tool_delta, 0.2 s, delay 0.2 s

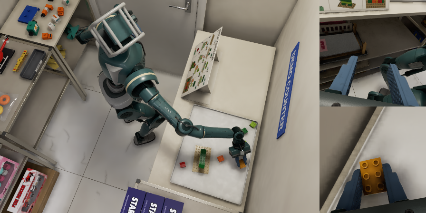R 391 1695 365, 20 75 -63, -95 0 -30, 31. L -223 1598 1220, 59 47 -66, -74 0 -67, 46. Base. Camera 1741, -4 92 40, 100 5 0

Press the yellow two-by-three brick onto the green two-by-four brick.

R512566442487500515469 L500500500 B500500500
